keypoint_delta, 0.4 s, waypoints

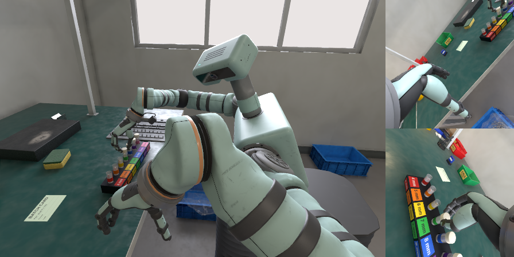R -248 411 664, -1 100 1, -89 0 -45, 13, tips 12 26 104, 20 52 105, 5 52 106. L -87 301 235, 0 100 0, 98 0 -20, 81, tips 13 10 103, 18 -89 104, 3 -90 105. Base. Camera 494, 1 44 90, 100 -1 0

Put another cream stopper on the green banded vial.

R500503501496499498504499502t500499500i500501500m500501500 L500500500 B500500500
